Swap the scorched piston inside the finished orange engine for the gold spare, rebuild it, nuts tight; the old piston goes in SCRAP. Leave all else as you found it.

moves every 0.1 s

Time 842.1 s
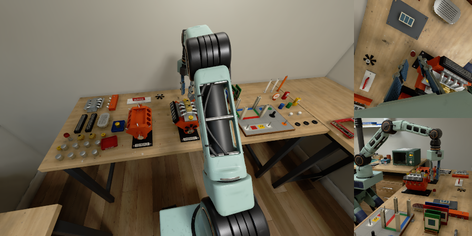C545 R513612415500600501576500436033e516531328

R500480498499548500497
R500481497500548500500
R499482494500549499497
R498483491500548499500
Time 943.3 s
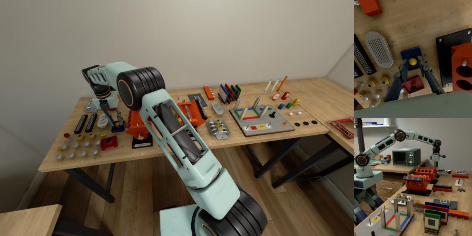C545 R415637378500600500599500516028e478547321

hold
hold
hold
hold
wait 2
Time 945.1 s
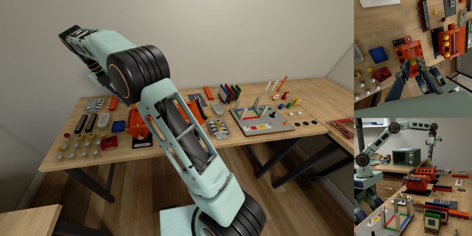C545 R446598375539592506591460514022e482532311

R557500493502500481500
R557504493502500482500
R557509493502500484500
R558515494502500485500
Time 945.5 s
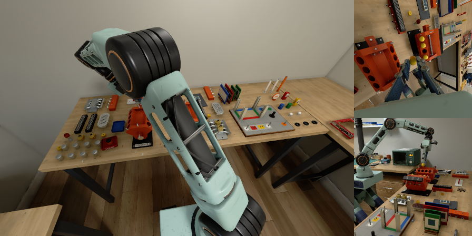C545 R471601372560579509578439512022e487525304

R556521496502500488500
R552526499501500490500
R540525501501500494500
R528521502
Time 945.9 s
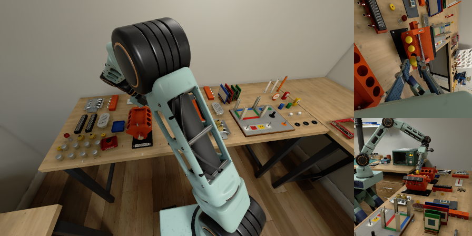C545 R491611372570571511570429511022e491521303

R515512501
R506505500
R501502500
hold
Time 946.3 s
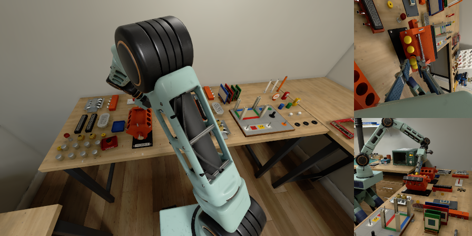C545 R494613372570571511570430511022e492521303

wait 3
R501500501
R502501501
R503503501
R504504501
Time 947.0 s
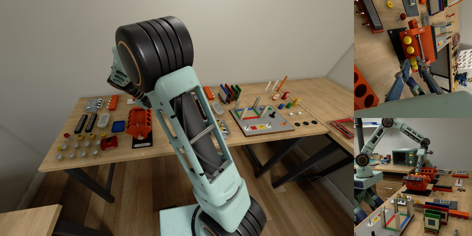C545 R494614372570571511570430511022e492521304

R504504501
R504505500
R505506500e503501504
R500500500
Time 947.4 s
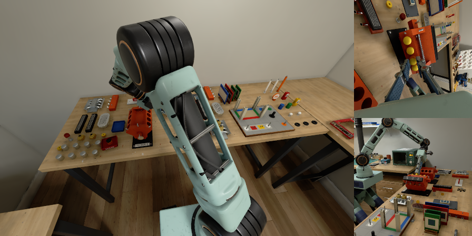C545 R496615373570571512570429511022e492521304

R499499500
hold
hold
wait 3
R500501499
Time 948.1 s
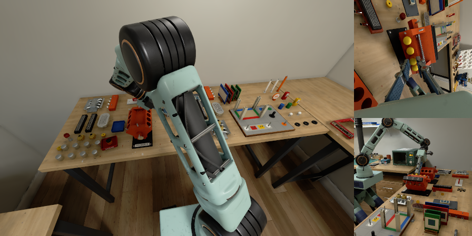C545 R495615373570571511570430511022e493521304

R502503500
R504504500
R505506500
R507508500
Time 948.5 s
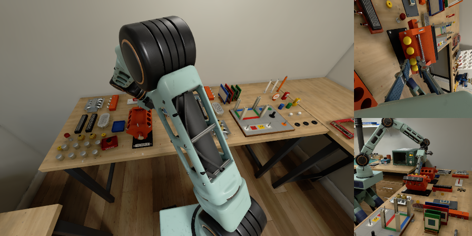C545 R496615373570571512570429511022e493521305

R508509501
R509510501
R510511501
R511511501499500500500
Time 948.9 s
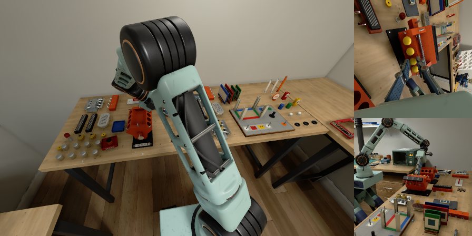C545 R497617373570571512570429511022e493521305

R510511501
R509510501
hold
hold
R505505500
